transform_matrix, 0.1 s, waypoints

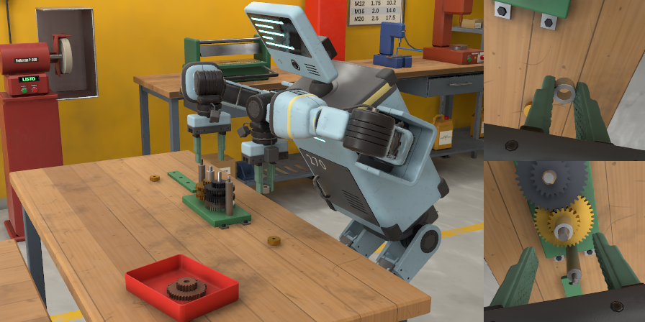R 476 -40 148, 1 0 -100, 100 -1 1, 58. L 415 169 111, -1 1 -100, -100 1 1, 21. Base. Camera 1216 1617 643, -44 -86 -27, -89 45 0
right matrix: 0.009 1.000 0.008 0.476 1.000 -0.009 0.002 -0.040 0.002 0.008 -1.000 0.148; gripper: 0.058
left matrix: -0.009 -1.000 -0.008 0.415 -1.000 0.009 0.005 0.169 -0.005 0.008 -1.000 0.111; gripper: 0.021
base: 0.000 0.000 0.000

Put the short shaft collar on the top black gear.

right matrix: 0.005 1.000 0.007 0.467 1.000 -0.005 0.004 -0.080 0.004 0.007 -1.000 0.168
left matrix: -0.005 -1.000 -0.006 0.424 -1.000 0.005 0.009 0.142 -0.009 0.006 -1.000 0.141; gripper: 0.000
